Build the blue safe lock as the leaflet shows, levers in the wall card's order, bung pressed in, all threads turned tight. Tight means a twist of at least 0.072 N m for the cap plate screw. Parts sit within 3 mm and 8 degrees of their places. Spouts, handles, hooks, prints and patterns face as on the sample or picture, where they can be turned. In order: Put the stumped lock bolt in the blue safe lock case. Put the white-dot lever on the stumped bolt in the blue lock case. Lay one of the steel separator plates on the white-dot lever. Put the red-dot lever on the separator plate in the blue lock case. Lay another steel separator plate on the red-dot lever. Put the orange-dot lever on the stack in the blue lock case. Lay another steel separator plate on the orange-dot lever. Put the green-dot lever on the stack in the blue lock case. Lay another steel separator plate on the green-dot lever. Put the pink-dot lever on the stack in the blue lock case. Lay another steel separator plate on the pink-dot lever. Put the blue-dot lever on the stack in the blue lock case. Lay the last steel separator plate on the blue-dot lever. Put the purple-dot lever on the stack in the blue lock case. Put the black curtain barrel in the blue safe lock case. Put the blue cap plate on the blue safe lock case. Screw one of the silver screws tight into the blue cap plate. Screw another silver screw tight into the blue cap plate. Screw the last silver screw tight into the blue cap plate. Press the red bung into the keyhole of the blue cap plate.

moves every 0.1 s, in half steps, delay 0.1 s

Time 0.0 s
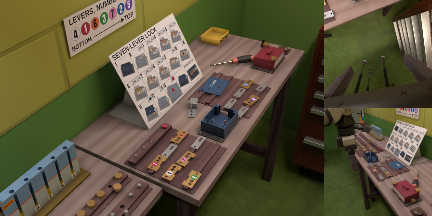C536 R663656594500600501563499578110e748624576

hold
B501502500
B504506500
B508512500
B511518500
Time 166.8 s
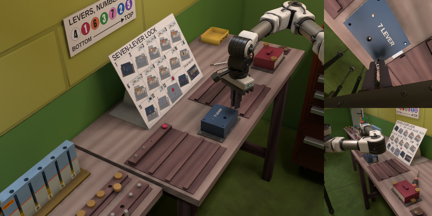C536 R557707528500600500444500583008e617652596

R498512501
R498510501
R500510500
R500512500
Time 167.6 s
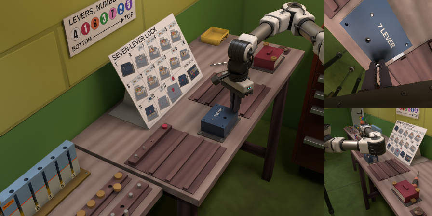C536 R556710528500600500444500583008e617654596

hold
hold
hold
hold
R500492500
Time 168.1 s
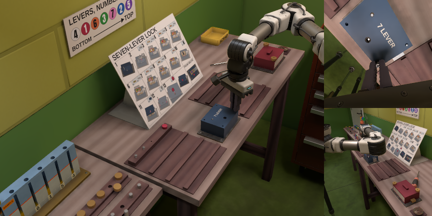C536 R556710528500600500444500583008e617653596

R500484500
hold
R500496500
hold
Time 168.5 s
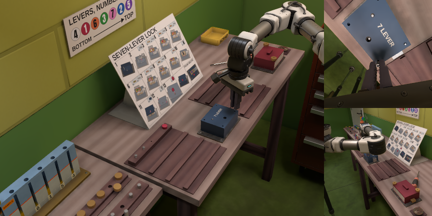C536 R556708528500600500444500583008e617652596

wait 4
R501500502
hold
hold
hold
R499500498
R499502498
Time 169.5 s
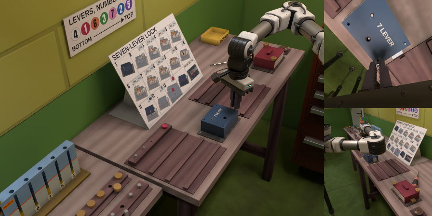C536 R556708528500600500444500583008e617652596

R499506498
R499508498
R500510500
R500512500
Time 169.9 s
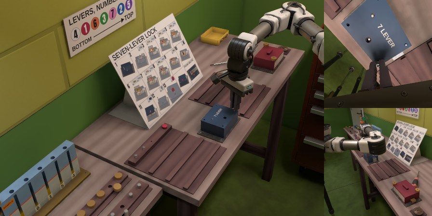C536 R556709528500600500444500583008e617653596

R502512499
R500500500
hold
hold
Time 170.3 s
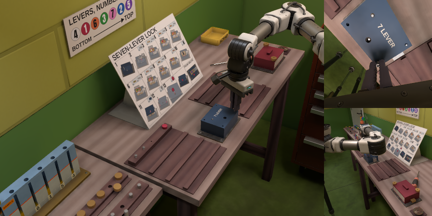C536 R556709528500600500444500583008e617653596

hold
hold
hold
R500494500
R500490500
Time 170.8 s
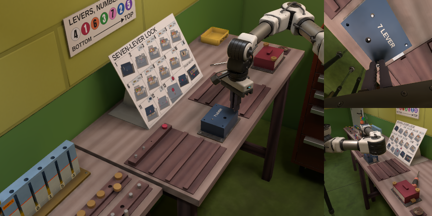C536 R556709528500600500444500583008e617653596

R500492500
hold
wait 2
R501500502
R501502502
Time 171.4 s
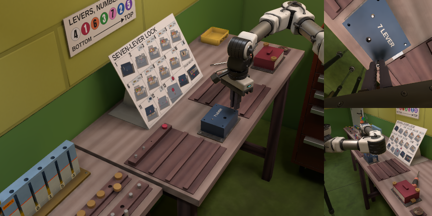C536 R556708528500600500444500583008e617652596

R503506501
R502510499
R500512500
R500512500
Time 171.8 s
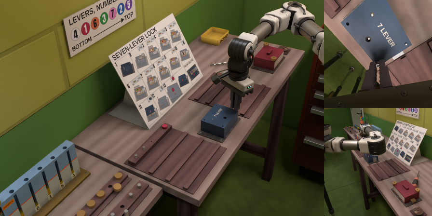C536 R557709528500600500444500583008e617653596

R500512500
R500512500
R500500500
hold
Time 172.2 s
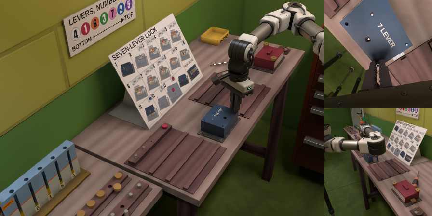C536 R557710528500600500444500583008e617653596

hold
hold
hold
hold
R500492500
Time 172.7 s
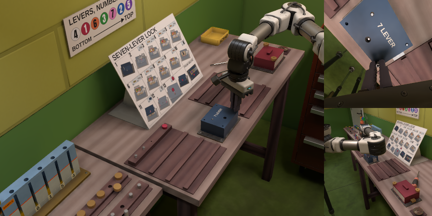C536 R557710528500600500444500583008e617653596

R500484500
R500486500
hold
hold
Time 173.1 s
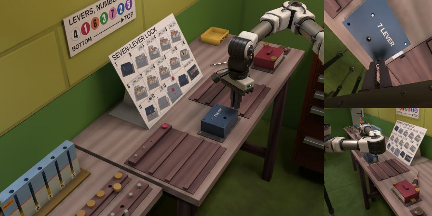C536 R557708528500600500444500583008e617652596

hold
R500502500
R499504498
R499506498
R500508500
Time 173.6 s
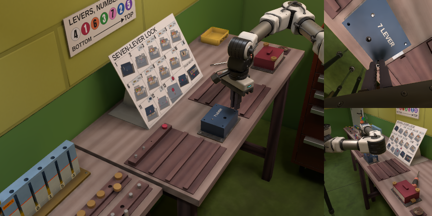C536 R556708528500600500444500583008e617652596

R500510500
R500512500
R500512500
R500512500
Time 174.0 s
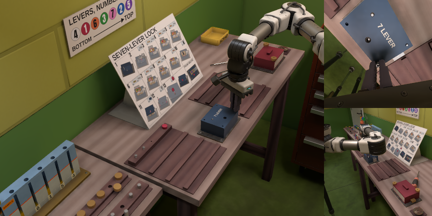C536 R556710528500600500444500583008e617653596

R500500500
hold
hold
hold
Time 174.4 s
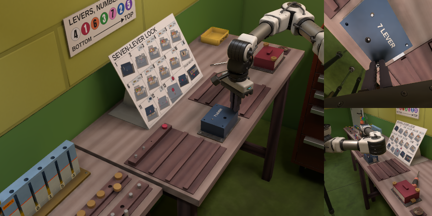C536 R556710528500600500444500583008e617653596

hold
hold
R498492501
R500484500
R500486500
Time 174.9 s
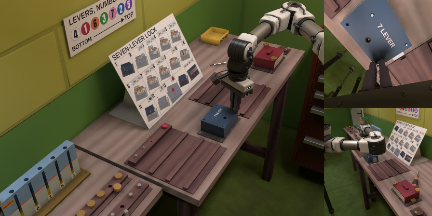C536 R556709528500600500444500583008e617652596

hold
hold
hold
R500502500
R500506500
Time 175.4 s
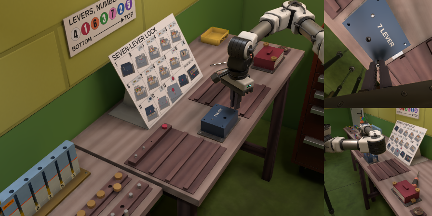C536 R556708528500600500444500583008e617652596

R500508500
R500508500
R502508499
R502508499
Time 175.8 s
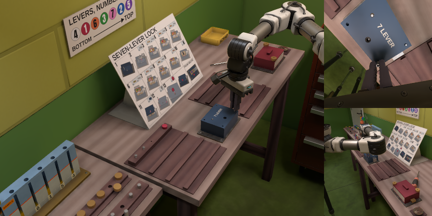C536 R556710528500600500444500583008e617653596

hold
R501502502
R501504502
R500506500
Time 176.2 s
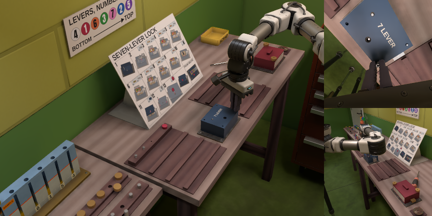C536 R557710528500600500444500583008e618653596

R500508500
R500500500
hold
hold
hold
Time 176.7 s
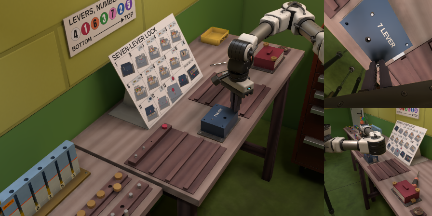C536 R557710528500600500444500583008e617653596

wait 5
R501502502
hold
hold
hold
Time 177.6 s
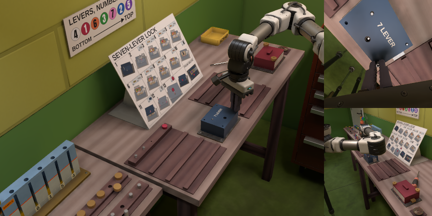C536 R557710528500600500444500583008e618653596

hold
R500502500
R500504500
R500506500
R500508500
hold
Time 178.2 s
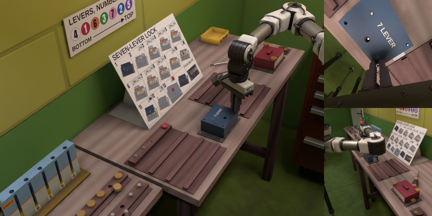C536 R557711528500600500444500583008e618653596

hold
R500502500500548500500
R500502500500598500500
R500502500500620500500
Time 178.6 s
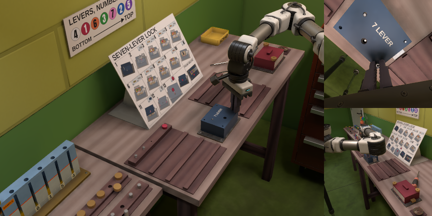C536 R557712528500600500474500597008e618653596

R500502500499622498500e499502498
R500502500499622498500
R500502500500622500500
R500502500502620499500
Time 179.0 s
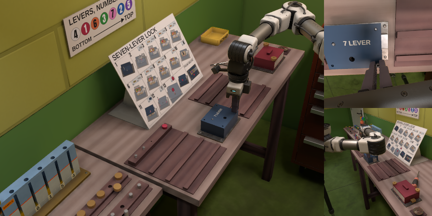C536 R557712528499600500558501582008e618652596

R500502500502622499500
R500502500500622500500
R500502500500622500500e499502498
R500502500500622500500
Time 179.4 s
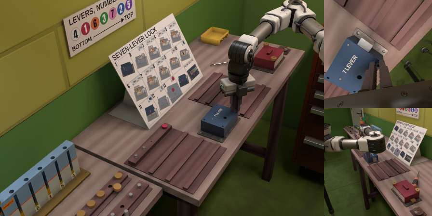C536 R557712528499600500600501508008e618651596

R500502500500622500500
R500502500499622498500
R500502500499622498500
R500502500502622499500
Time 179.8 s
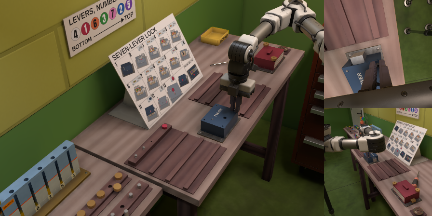C536 R557712528499600500569500428008e618649596

R500502500502620499500e497494499
R500502500501620497500
R500502500500622500500
R500502500500622500500
